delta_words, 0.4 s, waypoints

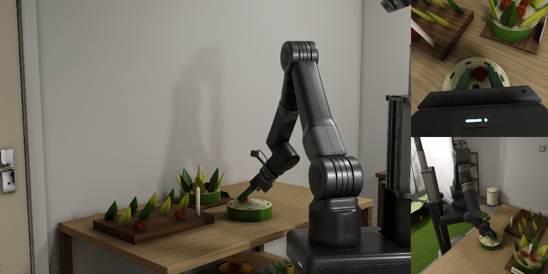R 131 466 1925, -69 70 21, 30 0 96, 40. Base. Camera 533, 0 13 99, 100 1 0

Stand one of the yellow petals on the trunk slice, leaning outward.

R right 16 up 36 near 8 tipaway 2 ccw 2 tipright 2 close 5
